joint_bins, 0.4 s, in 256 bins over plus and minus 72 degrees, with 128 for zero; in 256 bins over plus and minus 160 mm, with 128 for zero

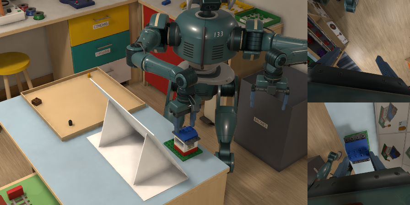R joints 97 7 -88 59 -86 96 8, 558 -26 108, 1 0 -100, 69 -72 0, 61. L joints 109 65 -94 115 -77 98 -129, 393 282 132, 0 0 -100, 0 100 0, 110. Torso joints 271. Base. Camera 1854 100 1079, -82 -15 -55, -18 98 0

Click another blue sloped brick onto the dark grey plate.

132 135 130 138 131 133 135 142 128 128 128 128 128 128 128 255 128 128 128 128
